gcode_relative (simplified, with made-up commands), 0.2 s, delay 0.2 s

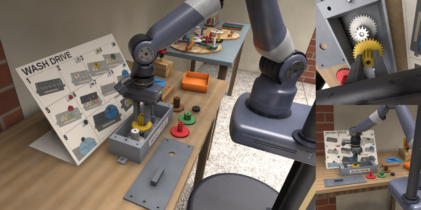R 430 313 80, 0 0 -100, 100 0 0, 22. Base. Camera 154 855 493, 33 -79 -51, -91 -41 4

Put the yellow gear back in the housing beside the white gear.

G91 G1 X0.2 Y0.1 Z-15.6 A0.0 B0.0 C0.0 S0.3
